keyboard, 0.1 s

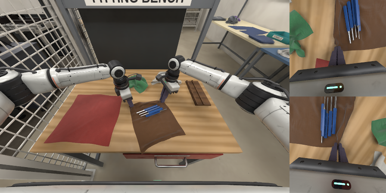R 115 491 401, -13 99 -5, -34 0 94, 7. L -84 481 356, 13 99 4, 33 0 -94, 2. Base. Head 0 49. Camera 1368, 0 75 66, 100 0 0

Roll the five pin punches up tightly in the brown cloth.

R> a1 r4 s1 L> d1 r5 s4 x1
